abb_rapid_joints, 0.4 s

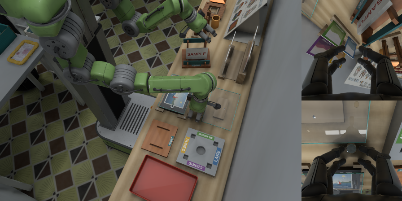R joints -15 -4 58 43 138 124 -118, 506 -77 20, -5 0 -100, -1 -100 0, 34, tips 19 -25 147, 18 25 146, -18 23 146, -18 -24 147. L joints -6 -27 44 118 28 -132 7, 453 244 190, 49 29 -82, -74 64 -22, 32, tips 18 24 147, 18 -24 147, -18 -24 147, -18 24 147. Torso joints 700. Base. Camera 596 -561 986, -28 42 -86, 92 39 -11
T_ROB_R: MoveAbsJ [-15.2,-4.0,58.2,42.9,137.6,124.1,-117.7], vmax, fine, tool0;
T_ROB_R: g_MoveTo 34.0;
T_ROB_R: Set_thumb [18.6,-24.5,147.0];
T_ROB_R: Set_index [18.4,25.5,146.5];
T_ROB_R: Set_middle [-18.4,23.3,146.0];
T_ROB_R: Set_ring [-18.4,-23.7,146.9];
T_ROB_L: MoveAbsJ [-6.0,-27.3,44.5,117.9,28.2,-132.3,6.7], vmax, fine, tool0;
T_ROB_L: g_MoveTo 31.6;
T_ROB_L: Set_thumb [18.4,24.0,146.8];
T_ROB_L: Set_index [18.4,-23.5,146.5];
T_ROB_L: Set_middle [-18.4,-23.6,146.5];
T_ROB_L: Set_ring [-18.4,23.8,146.5];
Set_torso [700.1];
Set_base [0.0,0.0,0.0];

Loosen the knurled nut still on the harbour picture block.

T_ROB_R: MoveAbsJ [-15.2,-6.0,67.1,41.8,131.6,133.6,-123.4], vmax, fine, tool0;
T_ROB_R: g_MoveTo 31.7;
T_ROB_R: Set_thumb [18.6,-23.5,147.0];
T_ROB_R: Set_index [18.4,24.9,146.6];
T_ROB_R: Set_middle [-18.4,23.9,146.5];
T_ROB_R: Set_ring [-18.4,-24.0,147.1];
T_ROB_L: MoveAbsJ [-9.5,-27.7,49.9,113.4,38.8,-145.0,-12.9], vmax, fine, tool0;
T_ROB_L: g_MoveTo 31.5;
T_ROB_L: Set_index [18.4,-23.9,146.6];
T_ROB_L: Set_middle [-18.4,-23.9,146.6];
T_ROB_L: Set_ring [-18.4,24.1,146.6];
